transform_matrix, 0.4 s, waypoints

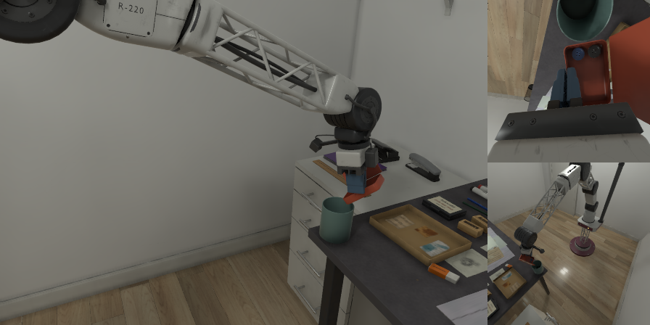R 1104 52 939, 11 -16 -98, 82 57 0, 2. Camera 558 -539 1376, 36 82 -44, 92 -40 0
matrix: -0.561 0.821 0.108 1.104 0.806 0.571 -0.156 0.052 -0.190 0.000 -0.982 0.939; gripper: 0.002

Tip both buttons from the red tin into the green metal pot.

matrix: -0.560 0.821 0.108 1.105 0.806 0.571 -0.156 0.050 -0.190 0.000 -0.982 0.939; gripper: 0.000
